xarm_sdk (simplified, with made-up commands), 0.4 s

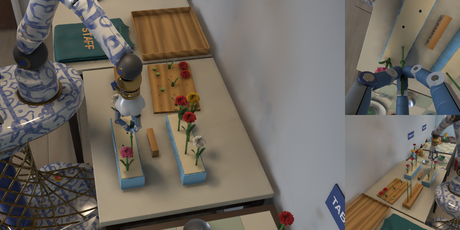R 236 -368 210, -1 0 -100, 91 -42 -1, 1, tips 0 -8 146, 7 4 146, -7 4 146. Base. Camera -184 -1195 1225, 40 57 -72, 84 -54 4
arm.set_servo_cartesian([236.2, -368.2, 209.8, -179.6, 0.2, 65.0])
arm.set_gripper_position(3)
arm.move_thumb(0.0, -8.1, 146.3)
arm.move_index(7.3, 4.0, 146.4)
arm.move_middle(-7.4, 4.1, 146.4)
base.move(0.0, 0.0, 0.0)

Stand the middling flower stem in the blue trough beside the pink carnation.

arm.set_servo_cartesian([236.5, -368.2, 207.5, -179.5, 0.2, 65.1])
arm.set_gripper_position(0)
arm.move_thumb(0.0, 3.0, 139.9)
arm.move_index(-7.6, -4.0, 136.5)
arm.move_middle(6.7, -4.8, 136.8)
